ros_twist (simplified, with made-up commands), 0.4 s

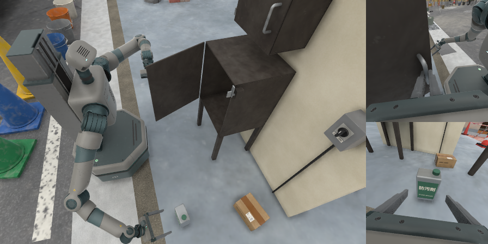R 349 -671 171, 80 19 -57, 23 -97 0, 126. L 395 30 624, 3 -82 -57, -100 -4 0, 12. Camera 415 -891 1522, 11 58 -80, 98 -19 1

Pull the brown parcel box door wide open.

right_twist: {linear: {x: 0.000, y: 0.000, z: 0.001}, angular: {x: 0.00, y: 0.00, z: 0.00}}
right_gripper: {position: 0.126}
left_twist: {linear: {x: -0.043, y: 0.205, z: 0.001}, angular: {x: 0.00, y: 0.00, z: -0.59}}
left_gripper: {position: 0.000}
